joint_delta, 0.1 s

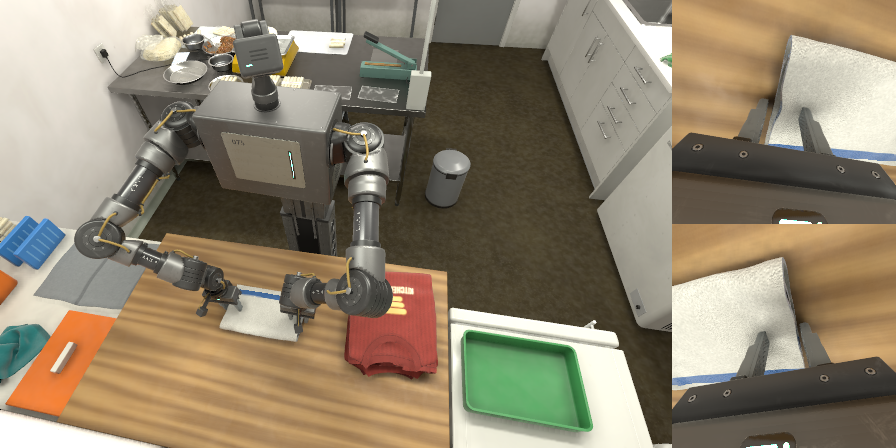R joints 75 19 -125 108 -47 -25 -11, 372 -132 18, 0 12 -99, 5 -99 -12, 42. L joints 75 14 -127 108 -48 -26 0, 360 106 18, 1 -12 -99, 5 -99 12, 42. Torso joints 936. Base. Camera 771 368 1143, -58 -16 -79, -23 97 -3

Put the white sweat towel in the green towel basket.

R498496501494499504500496 L497497500494502500498496 B500500500
